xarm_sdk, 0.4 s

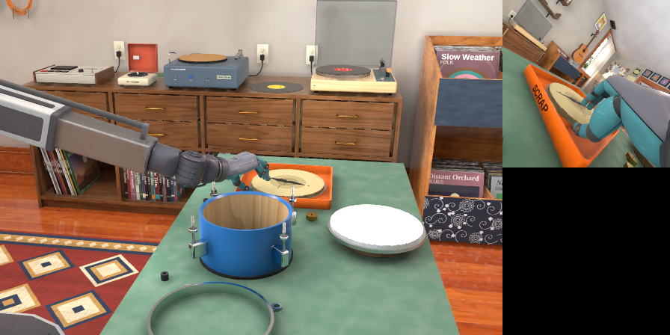R 860 -125 48, 58 23 -78, 73 29 62, 37, tips 15 19 123, 21 71 123, 4 71 124, -12 69 119, -28 66 108. Base. Camera 504 -1436 592, 24 91 -35, 97 -25 0
arm.set_servo_cartesian([860.4, -125.0, 47.7, 141.6, -0.2, 111.9])
arm.set_gripper_position(334)
arm.move_thumb(14.8, 19.1, 123.3)
arm.move_index(21.1, 70.6, 123.2)
arm.move_middle(4.2, 70.8, 123.5)
arm.move_ring(-12.2, 68.9, 119.3)
arm.move_little(-28.1, 65.7, 108.2)
base.move(0.0, 0.0, 0.0)

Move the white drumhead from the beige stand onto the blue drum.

arm.set_servo_cartesian([846.4, -130.8, 76.2, 141.6, -0.2, 111.9])
arm.set_gripper_position(381)
arm.move_thumb(14.8, 19.1, 122.3)
arm.move_index(21.1, 76.4, 123.1)
arm.move_middle(4.2, 75.4, 122.7)
arm.move_ring(-12.2, 75.9, 119.3)
arm.move_little(-27.2, 77.4, 107.1)
base.move(-0.1, 0.1, 0.0)
